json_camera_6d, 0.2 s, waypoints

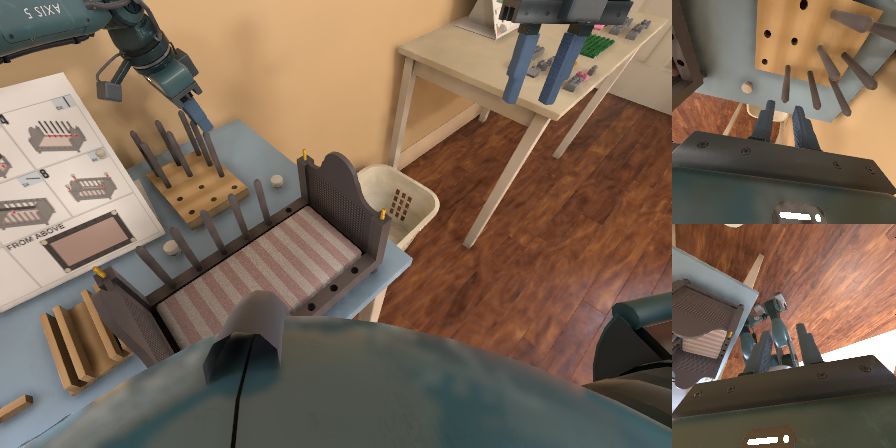R 240 -163 384, -1 79 61, 100 3 -2, 35. L -252 -192 580, 18 46 87, -70 -56 44, 26. Base. Head -12 52. Camera 503, 0 -61 -79
{"right": {"position": [0.240, -0.163, 0.384], "rotation": [0.040, -0.609, 0.792, 0.999, 0.034, -0.024], "gripper": 0.035}, "left": {"position": [-0.252, -0.192, 0.580], "rotation": [-0.694, 0.687, -0.214, -0.696, -0.564, 0.444], "gripper": 0.026}, "base": [0.000, 0.000, 0.000], "head": [-0.211, 0.909]}

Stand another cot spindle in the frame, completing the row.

{"right": {"position": [0.240, -0.163, 0.385], "rotation": [0.041, -0.610, 0.792, 0.999, 0.035, -0.024], "gripper": 0.035}, "left": {"position": [-0.252, -0.185, 0.590], "rotation": [-0.694, 0.687, -0.214, -0.696, -0.565, 0.443], "gripper": 0.026}, "base": [0.000, 0.000, 0.000], "head": [-0.211, 0.908]}
